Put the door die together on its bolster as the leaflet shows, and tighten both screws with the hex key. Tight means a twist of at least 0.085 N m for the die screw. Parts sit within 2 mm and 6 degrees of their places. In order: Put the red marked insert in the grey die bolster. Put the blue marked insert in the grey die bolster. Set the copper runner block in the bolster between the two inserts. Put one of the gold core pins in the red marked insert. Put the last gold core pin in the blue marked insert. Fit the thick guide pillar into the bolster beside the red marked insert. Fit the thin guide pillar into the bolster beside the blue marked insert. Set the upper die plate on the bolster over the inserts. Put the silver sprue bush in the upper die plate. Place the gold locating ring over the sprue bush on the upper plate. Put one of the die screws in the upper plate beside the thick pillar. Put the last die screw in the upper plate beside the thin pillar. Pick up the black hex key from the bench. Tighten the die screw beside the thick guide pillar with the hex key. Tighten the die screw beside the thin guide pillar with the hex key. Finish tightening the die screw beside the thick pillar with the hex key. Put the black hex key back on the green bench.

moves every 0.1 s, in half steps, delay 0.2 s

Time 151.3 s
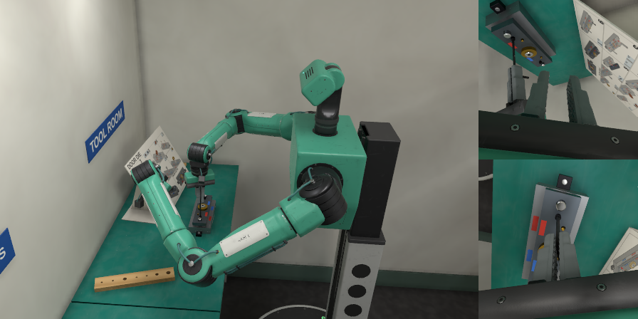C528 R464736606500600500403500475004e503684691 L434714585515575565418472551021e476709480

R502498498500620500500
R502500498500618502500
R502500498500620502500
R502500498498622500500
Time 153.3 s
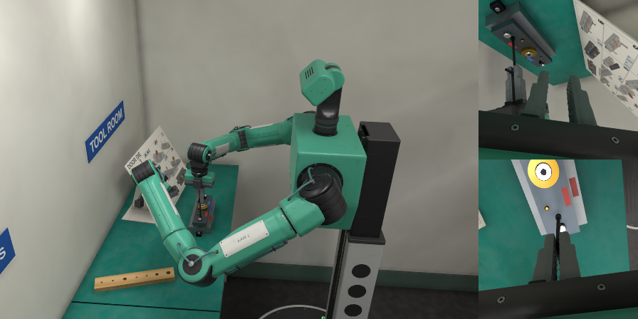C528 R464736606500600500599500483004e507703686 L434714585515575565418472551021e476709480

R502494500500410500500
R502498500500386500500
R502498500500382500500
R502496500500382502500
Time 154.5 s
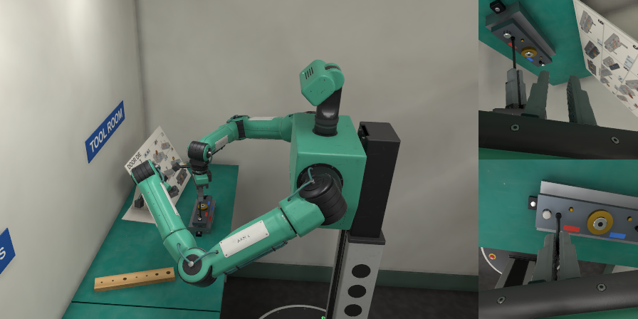C528 R465735606500600500462500593004e504690689 L434714585515575565418472551021e476709480

R502498498500380500500
R502498498500380500500
R502498498500382500500
R502498500500382502500e496480503
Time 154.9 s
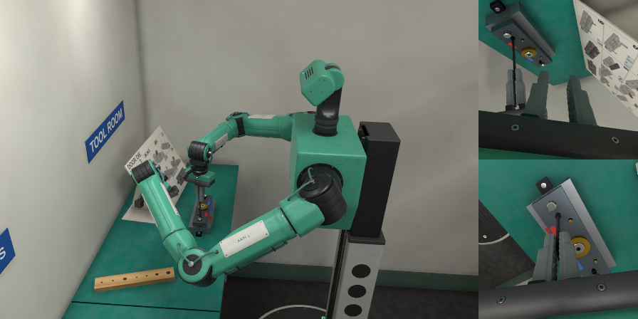C528 R464734606500600499405500533004e503687690 L434714585515575565418472551021e476709480

R502498500500382502500
R502498500500382500500
R502498498502388500500
R502496498500428500500
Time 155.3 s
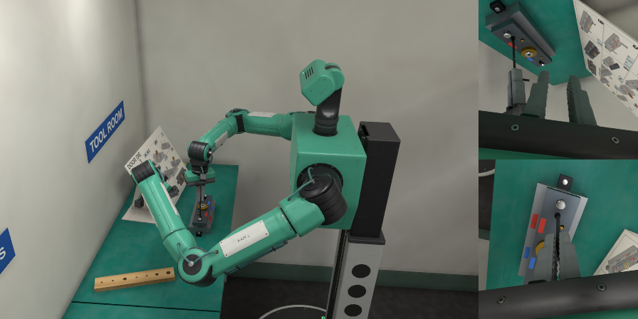C528 R464734606499600499408499460004e503683691 L434714585515575565418472551021e476709480

R504498497500472500500
R502498500
hold
R502500500
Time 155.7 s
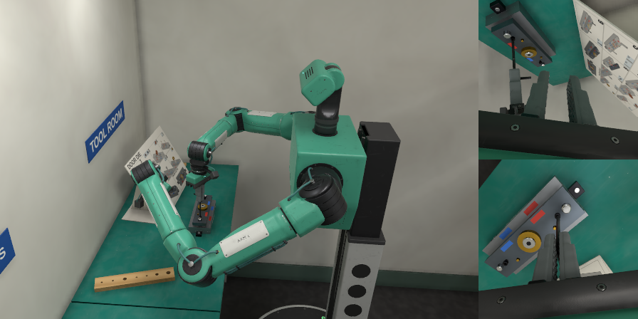C528 R464734605500600499441499419004e502681691 L434714585515575565418472551021e476709480

R502506500502500500500
R502512500502502500500
R502510498500514500500
R502504500500532500500
R504500499500564500500
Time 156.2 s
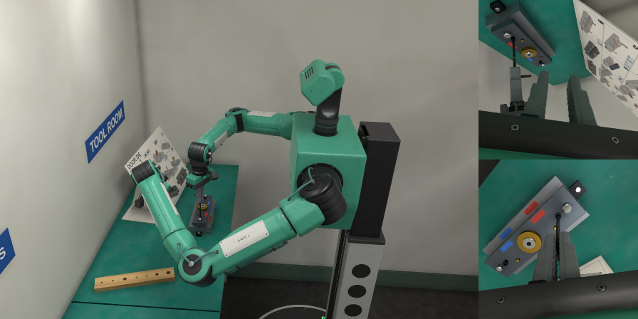C528 R464736606500600500441500419004e502682691 L434714585515575565418472551021e476709480

R504500499500594500500
R502500498500608500500
R502500498500612500500e499512494
R502500498500612500500
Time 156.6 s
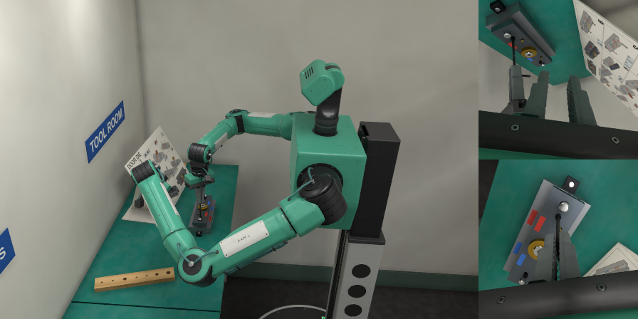C528 R464736606500600500418500442004e503684691 L434714585515575565418472551021e476709480

R502500498500612500500
R502500498500612500500
R502500498500612502500
R502500498500612502500
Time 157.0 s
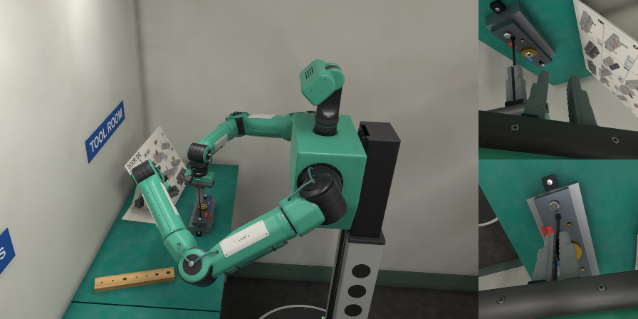C528 R464736606500600500404500528004e503687690 L434714585515575565418472551021e476709480

R502500498500612502500
R502500500500614500500
R502500500500612500500
R502500500500612502500
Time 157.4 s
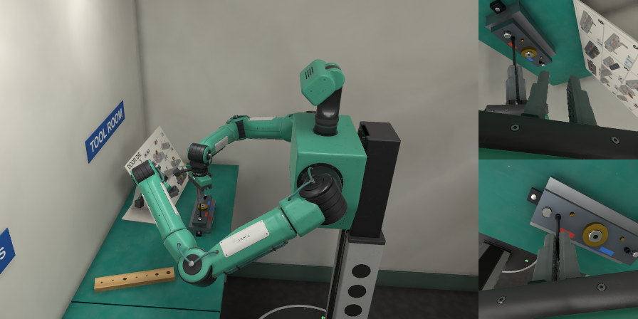C528 R465737606500600500454500589004e504691689 L434714585515575565418472551021e476709480

R502500498500612502500e503518495
R502500498500612502500
R500500498500610500500
R500500500500612500500e503516494
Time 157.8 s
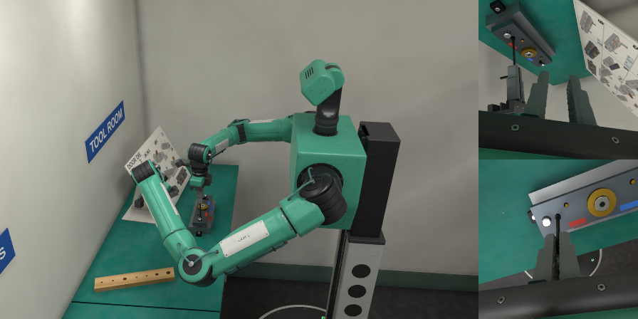C528 R465737606500600500532500595004e505695688 L434714585515575565418472551021e476709480

R502500500500612500500e498496500
R502500500500612502500
R502500500500604502500
R502500500500568500500
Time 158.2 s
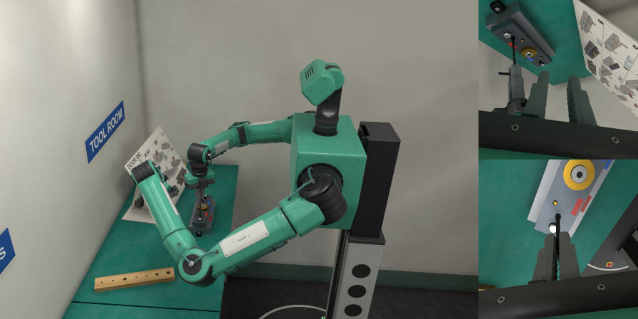C528 R464737606501600500590500543004e506697688 L434714585515575565418472551021e476709480

hold
R502500500502504500500
hold
hold
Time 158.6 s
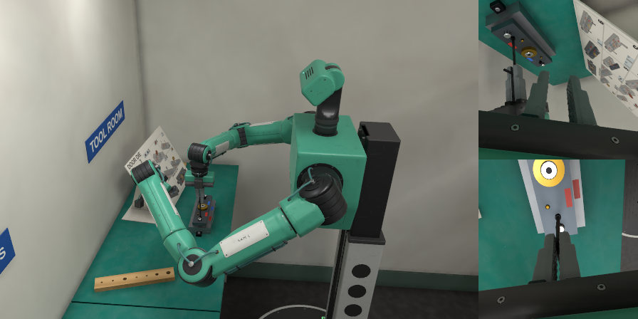C528 R465737606500600499600500494004e506700687 L434714585515575565418472551021e476709480

R502488500
R503474504500496500500
R502460518500474500500
R505458538500448500500
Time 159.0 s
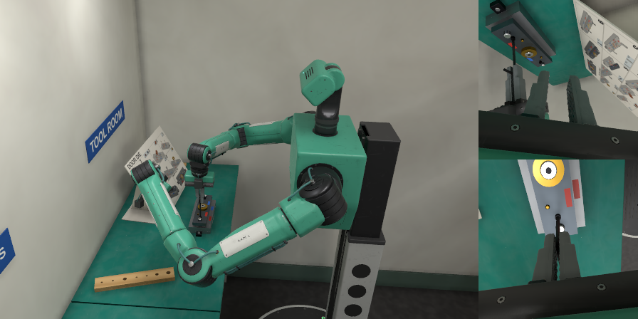C528 R465736606500600500600500494004e506699687 L434714585515575565418472551021e476709480

R510470557500422500500e529458547
R510488573500404500500e546460558
R511498581500394500500
R511500581500394500500
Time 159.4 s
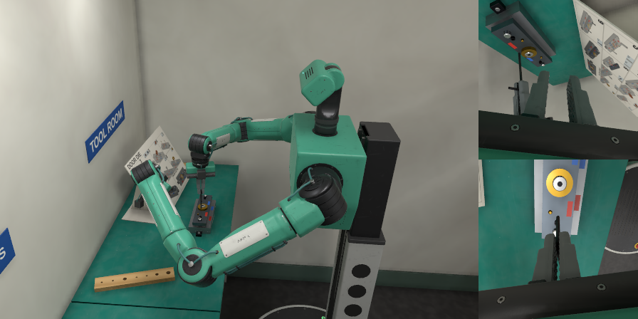C528 R465729613500600500596500527004e509693693 L434714585515575565418472551021e476709480

R511500579500394500500
R510500571500398500500
R510500559500416500500
R508500543500438500500
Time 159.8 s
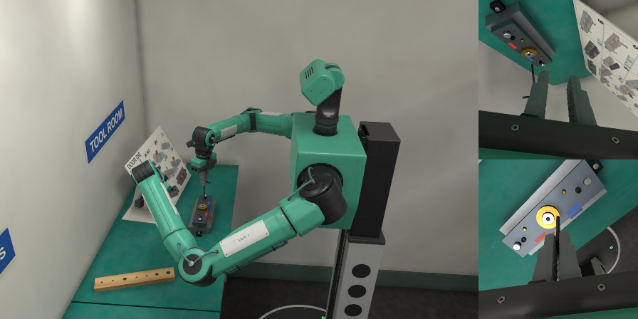C528 R467729630500600500551500586004e522686705 L434714585515575565418472551021e476709480

R505498522500466500500
hold
R500498498502498502500
hold
